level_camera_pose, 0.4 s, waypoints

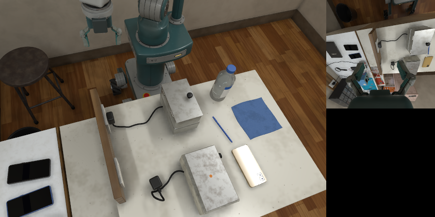R -133 468 441, -5 100 -8, 97 6 21, 70. Base. Camera 838, 6 88 47, 100 -7 0
R467617360495600492597506521070 B500500500

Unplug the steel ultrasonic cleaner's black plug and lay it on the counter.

R471635353473591470595521477056
